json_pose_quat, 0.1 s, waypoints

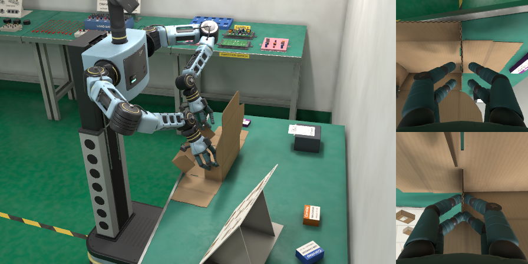R 504 -154 75, 52 -1 -85, 2 100 0, 0, tips 18 -6 131, 19 8 131, -19 7 130, -19 -3 127. L 394 93 107, 45 -1 -89, 2 100 0, 22, tips 18 19 131, 19 -19 131, -19 -19 131, -19 19 131. Base. Camera 1017 -1606 1193, -31 79 -53, 94 35 -2
{"right": {"position": [0.504, -0.154, 0.075], "rotation": [0.271, 0.009, 0.963, -0.001], "gripper": 0.000, "thumb": [0.018, -0.006, 0.131], "index": [0.019, 0.008, 0.131], "middle": [-0.019, 0.007, 0.130], "ring": [-0.019, -0.003, 0.127]}, "left": {"position": [0.394, 0.093, 0.107], "rotation": [0.233, 0.009, 0.972, -0.002], "gripper": 0.022, "thumb": [0.018, 0.019, 0.131], "index": [0.019, -0.019, 0.131], "middle": [-0.019, -0.019, 0.131], "ring": [-0.019, 0.019, 0.131]}, "base": [0.000, 0.000, 0.000]}

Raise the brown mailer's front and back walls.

{"right": {"position": [0.505, -0.154, 0.061], "rotation": [0.256, 0.006, 0.967, -0.003], "thumb": [0.018, 0.002, 0.127], "index": [0.019, -0.006, 0.125], "middle": [-0.019, -0.005, 0.125], "ring": [-0.019, 0.007, 0.125]}, "left": {"position": [0.397, 0.092, 0.103], "rotation": [0.224, 0.008, 0.975, 0.000], "gripper": 0.021, "thumb": [0.018, 0.018, 0.131], "index": [0.019, -0.018, 0.131], "middle": [-0.019, -0.018, 0.131], "ring": [-0.019, 0.020, 0.131]}}
